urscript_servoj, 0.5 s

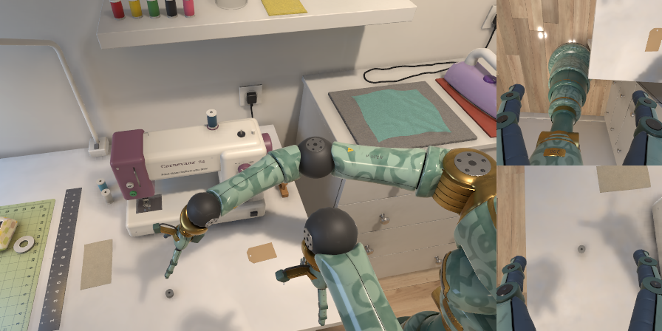R joints 85 36 -92 56 -106 50 -64, 607 -251 208, 55 -1 -84, -1 -100 0, 83, tips 0 -50 96, 0 49 97. L joints 104 10 -82 93 -79 99 -5, 355 -53 356, 0 0 -100, 0 -100 0, 83, tips 0 50 96, 0 -49 97. Torso joints 414. Camera 508 168 922, -13 -67 -73, -98 19 0
servoj([1.4908, 0.6334, -1.6078, 0.9697, -1.8461, 0.8713, -1.1101]) # right
rq_move(0) # right
set_thumb([0.000, -0.050, 0.096]) # right
set_index([0.000, 0.049, 0.097]) # right
servoj([1.8160, 0.1795, -1.4257, 1.6271, -1.3783, 1.7366, -0.0952]) # left
rq_move(0) # left
set_thumb([0.000, 0.050, 0.096]) # left
set_index([0.000, -0.049, 0.097]) # left
set_torso([0.414])

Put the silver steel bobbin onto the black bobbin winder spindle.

servoj([1.5065, 0.6601, -1.5883, 1.0212, -1.8759, 0.8905, -1.0831]) # right
servoj([1.8290, 0.1817, -1.4028, 1.6481, -1.3792, 1.7547, -0.0729]) # left
set_torso([0.370])
